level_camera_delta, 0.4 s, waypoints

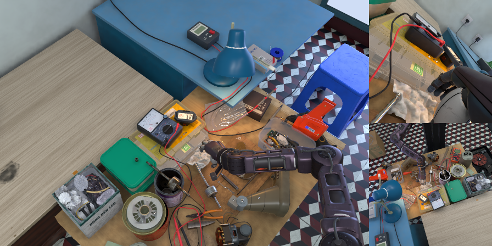R 129 1169 618, -9 99 15, -52 -17 84, 58, tips 13 4 105, 17 74 105, 3 76 105, -10 74 102, -23 78 91. Camera 1244, 3 84 55, 100 -4 0

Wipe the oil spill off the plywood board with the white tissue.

R492520504500500500487t500506500i500494500m500492500r500494500l500492501
